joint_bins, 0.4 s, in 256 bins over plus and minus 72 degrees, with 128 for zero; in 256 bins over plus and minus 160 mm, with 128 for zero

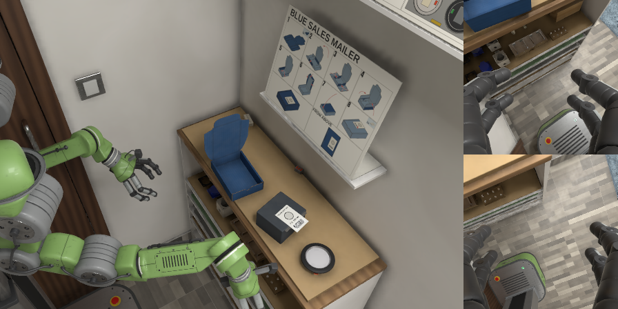R joints 34 -24 83 48 40 -113 115, 463 -444 983, 25 -10 -96, -38 -93 0, 119, tips 18 -67 146, 18 67 147, -18 67 147, -18 -66 146. L joints -21 -60 62 106 33 -81 99, 392 39 993, 54 -37 -76, -57 -82 0, 71, tips 19 44 147, 18 -44 147, -18 -44 147, -18 44 147. Torso joints 786. Base. Camera 152 -836 2050, 36 58 -73, 85 -53 0

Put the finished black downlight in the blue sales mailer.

128 125 130 130 129 127 129 240 128 128 128 128 128 128 128 128 128 128 128 128 129 126 127 130 128 129 127 145 128 128 128 128 128 128 128 128 128 128 128 128 128 196 98 138
